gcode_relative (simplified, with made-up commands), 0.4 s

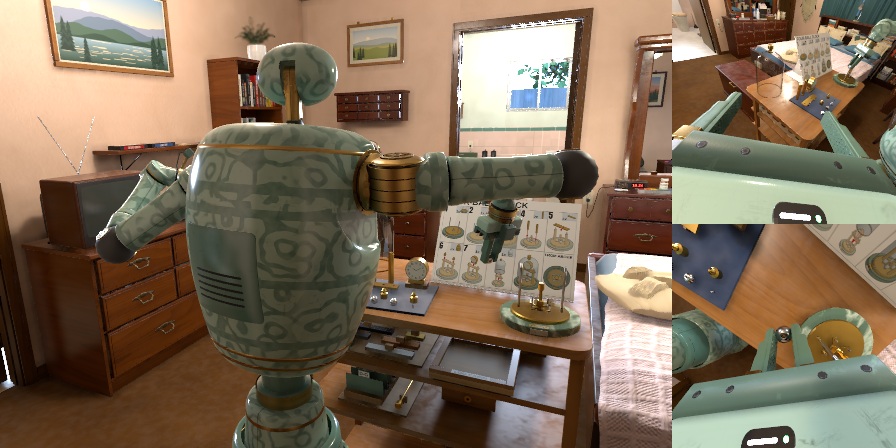R 520 -280 166, 15 24 -96, 85 -53 0, 21. L 277 454 332, 77 -59 -26, -63 -77 -11, 110. Base. Camera -656 -623 537, 79 57 -23, 58 -82 -2

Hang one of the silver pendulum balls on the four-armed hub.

T1 G91 G1 X35.3 Y-72.8 Z29.4 A-0.1 B0.1 C-1.1 S0.0
